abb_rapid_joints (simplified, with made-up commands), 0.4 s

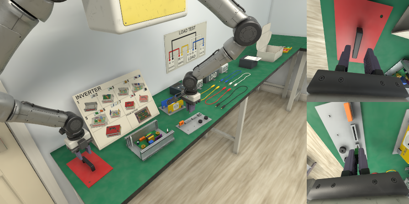R joints -48 27 -18 103 4 -50 125, 9 -286 83, 0 0 -100, 99 -11 0, 8. L joints 24 50 -103 98 19 -47 -91, 164 285 80, -1 0 -100, 7 -100 0, 34. Torso joints 682. Base. Camera -550 444 694, 66 -55 -52, -68 -72 -10
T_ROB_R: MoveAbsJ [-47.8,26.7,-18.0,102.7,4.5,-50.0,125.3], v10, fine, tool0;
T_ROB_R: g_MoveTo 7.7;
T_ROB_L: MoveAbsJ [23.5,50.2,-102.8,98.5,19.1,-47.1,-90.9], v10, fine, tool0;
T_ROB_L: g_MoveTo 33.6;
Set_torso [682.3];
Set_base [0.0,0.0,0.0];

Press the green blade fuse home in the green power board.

T_ROB_R: MoveAbsJ [-44.7,17.8,-23.2,108.6,-4.9,-61.8,126.6], v300, fine, tool0;
T_ROB_R: g_MoveTo 0.0;
T_ROB_L: MoveAbsJ [23.5,50.1,-102.8,98.3,19.1,-47.1,-90.9], v10, fine, tool0;
Set_base [0.0,0.1,0.0];
